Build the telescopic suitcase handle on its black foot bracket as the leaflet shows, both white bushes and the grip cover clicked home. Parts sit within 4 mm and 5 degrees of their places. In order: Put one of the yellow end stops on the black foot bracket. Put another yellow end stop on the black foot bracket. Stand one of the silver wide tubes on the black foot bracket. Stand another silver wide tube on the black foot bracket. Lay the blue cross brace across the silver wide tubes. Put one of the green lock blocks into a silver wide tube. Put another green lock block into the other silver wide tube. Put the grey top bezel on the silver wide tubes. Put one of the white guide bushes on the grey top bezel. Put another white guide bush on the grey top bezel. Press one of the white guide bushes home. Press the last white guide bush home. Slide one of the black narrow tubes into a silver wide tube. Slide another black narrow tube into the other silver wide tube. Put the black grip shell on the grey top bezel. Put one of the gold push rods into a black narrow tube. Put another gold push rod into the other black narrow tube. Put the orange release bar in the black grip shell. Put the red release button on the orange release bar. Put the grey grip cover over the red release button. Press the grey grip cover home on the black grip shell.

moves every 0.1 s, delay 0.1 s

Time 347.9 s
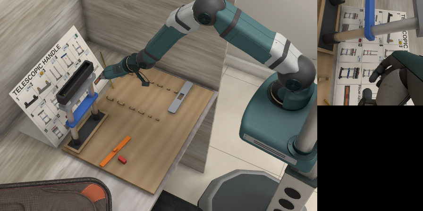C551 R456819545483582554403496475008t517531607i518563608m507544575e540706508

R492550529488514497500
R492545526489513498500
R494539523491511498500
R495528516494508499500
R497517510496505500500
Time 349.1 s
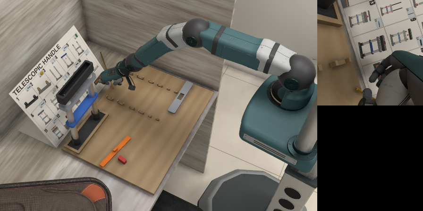C551 R452851562502595532400499507008t517531607i518563608m507544575e535737518

R500507503
R500511504
R501513504500500499500
R501511504
R501509503
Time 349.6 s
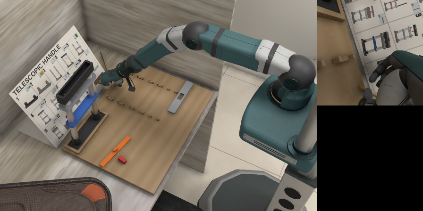C551 R452854563502595532400500507008t517531607i518563608m507544575e535741519

R500506503
R500505501
R500502501
hold
Rt501505500i501495500
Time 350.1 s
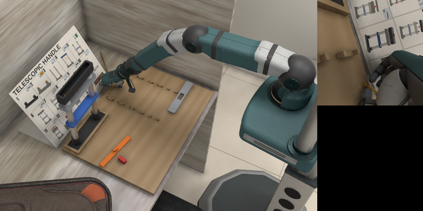C551 R452858564503594533400501507008t517531606i518563608m507544575e535744519

Rt500505500
Ri500499500
R501501500500500500500i500500499
hold
Rt500501500
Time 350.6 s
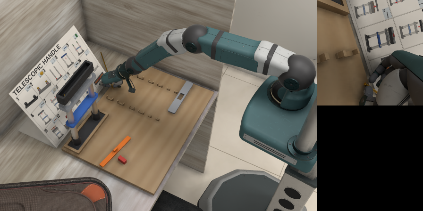C551 R452858564503594533400500507002t517536606i518562609m507544575e535745519

R500500500t500497500i500498499m500500499
Rt501499499i501495498m500500497
hold
Rm500500497
Rm500500497
Rt500501500m500500497
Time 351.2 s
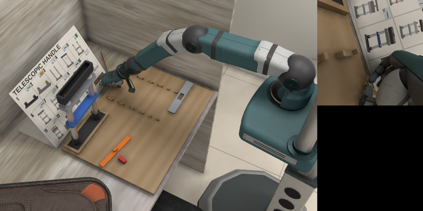C551 R452858564503594533400500507002t518535605i518562608m507544572e535745519

Rm500500497
Rm500500497
R500500500m500500497
hold
hold
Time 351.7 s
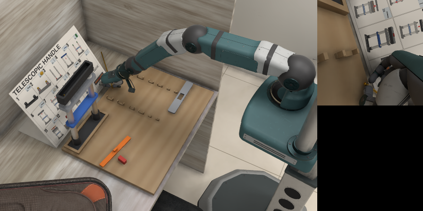C551 R452858565503594533400500507001t518536605i518561608m507544567e535745519

hold
hold
Rm500501499
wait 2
Ri501496499
hold
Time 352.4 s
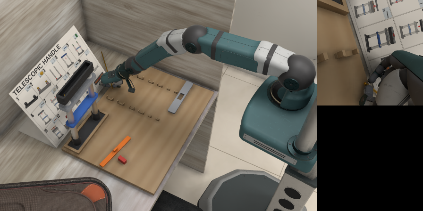C551 R452858565503594533400500507002t518536605i518561608m507545565e535745519

hold
Ri500496498
hold
hold
hold
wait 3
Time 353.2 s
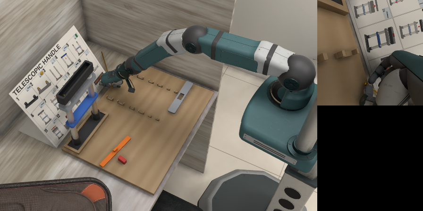C551 R452858565503594533400500507001t518536605i518560608m507545565e535745519

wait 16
R502499500
R503499500
R504499499
R504499499
R504500499
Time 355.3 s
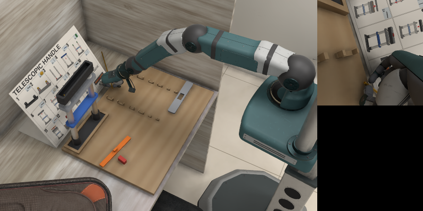C551 R453858564503594533400500507002t518536605i518562609m507545565e535744519

R503501500
hold
hold
hold
hold
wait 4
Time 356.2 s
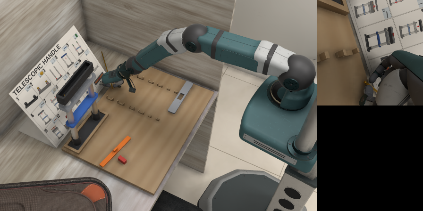C551 R453858565503594533400500508002t518536605i518563609m507545565e535744520

hold
hold
hold
hold
hold
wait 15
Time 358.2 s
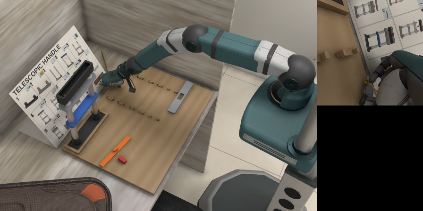C551 R453858565503594533400500508002t518536605i518563609m507545565e535744520

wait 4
R500499500
hold
R501500500
hold
R500499500
hold
hold
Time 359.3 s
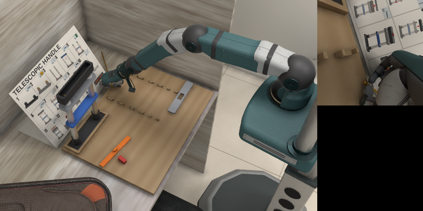C551 R452858565503594533400500508002t518536605i518561609m507545565e535744520

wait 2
Rt500499500i501498498m500499502
Rt499494502i500502499m500499505
Rt499491502i499506499m500500506
Rt499491502i499506499m500500506
Rm500500505
R500500500t500498499
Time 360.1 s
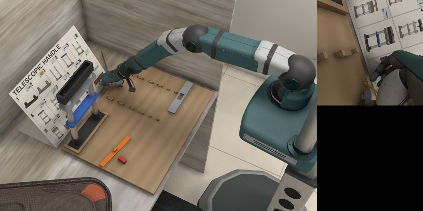C551 R453857565503594533400500508013t517528607i517566608m507544572e535744520

Rt500499499
Rt500504499i500497500
R501500500t500505500i500495500
R503501499
R504500499501499500500t500499500i500499500
R504500500t500501499i500498499m500500497
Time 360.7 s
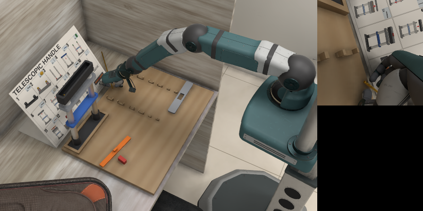C551 R453858565503594533400500508008t517531607i518564608m507544574e535744520

R504500501501499500500t500499500i500499500m499500500
R504501501501499500500t500500499i500497499m500500499
R504501500502499500500t500501499i500497499m500500497
R503502500502499500500i501496499
R502501501502499500500t500502500m500500497
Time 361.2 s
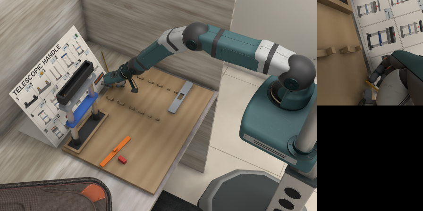C551 R455858565502594535400500506007t517531606i518561607m506544572e535742520

R502501501501499500500t500500501i499502501m500500503
Rm500499504
Ri499503502
Ri499503502m500500502
hold
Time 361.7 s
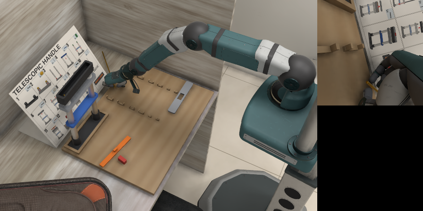C551 R456858565501593537400500504005t517532606i518561607m507543573e535742520

Ri499503502
hold
Rt501503500i500499502
Rt500505500i500497501
Ri500496501
Rt500503500i501495500
Rt500502500i500495500
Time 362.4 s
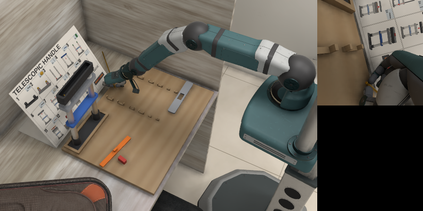C551 R455858565501593537400500504000t517536606i518559608m507543574e535742520

Ri500495500
Rt500497500i500499500
Rt500499499i500498499m500500499
Rt501501498m500500497
Ri501497499
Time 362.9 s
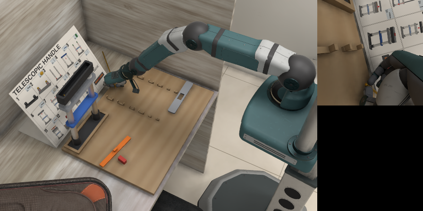C551 R455858565501593537400500504000t517535606i519556607m507543574e535742520

Rm500500497
Rt500502500m500500497
Ri500497499m500500497
Rm500500497
Rm500500497
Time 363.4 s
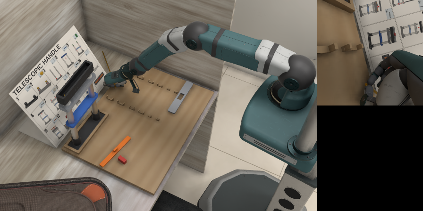C551 R455858565501593537400500504000t517537605i519555607m507543569e535742520

hold
Rm500501498
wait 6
R501502499
R502502498
R502501496
R503501494
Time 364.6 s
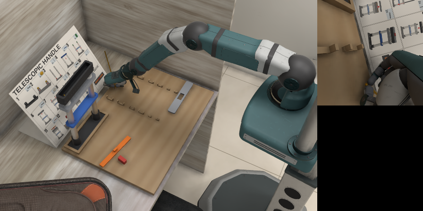C551 R456858565501593537400500504000t517537606i519555607m507544565e535742520

R504501491499499499500
R505501488
R504501487i501497499
R504501487499499500500t501502500
R504501488
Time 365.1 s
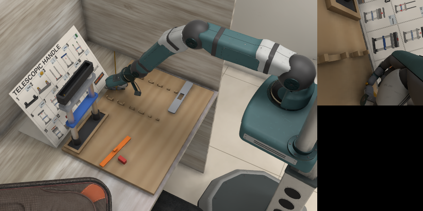C551 R457858560501593536400500503000t517537605i519554607m507544565e535739518

R506501488
R508501489500499500500t500502499
R509501490i500497499
R509501491
R510501491500499499500
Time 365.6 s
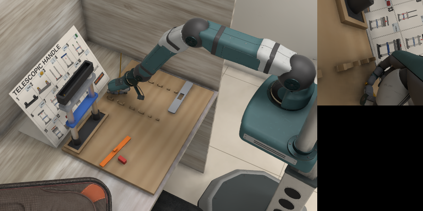C551 R460858554500594535400500502000t518537606i519553607m507544565e534735517

R510501491t500503499
R510501492
R508501494
R505501496500500500500
hold
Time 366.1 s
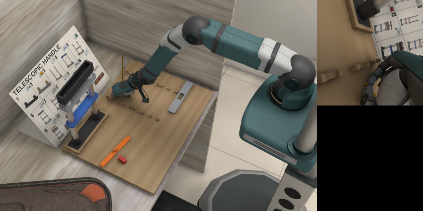C551 R465858550500594535400500501000t517537606i519553608m507544565e534731516

R501501499
hold
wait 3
R501500499
R502498498499501500500
R503496496
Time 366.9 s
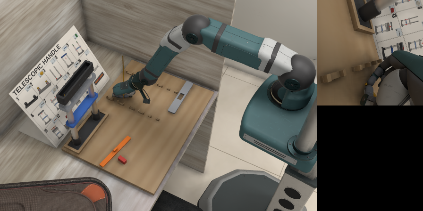C551 R466858549501594535400500501000t517537606i519553608m507544565e534731515

R503495496498502500500t501502499i500498499
R504495495498502500500m500500501
R504494494498502500500m500500502
R504493492498501500500
R504493490498501500500
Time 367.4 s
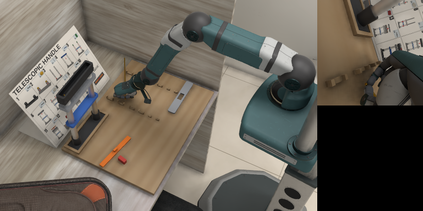C551 R467855546501595531400500504000t517537606i519553608m507544567e534727515

R504494489498501500500
R504494488498501500500
R504495486497501500500
R503496484
R503498483498499500500
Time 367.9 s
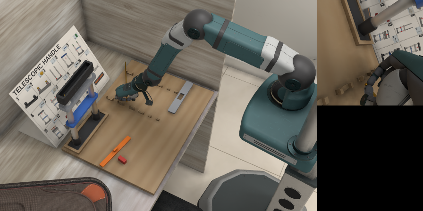C551 R469852540501596528400500505000t517537606i519553608m507544567e534722512

R503499482498499500500
R502498481498499500500
R502498480498499500500
R502499480498499500500
R502500479498499500500
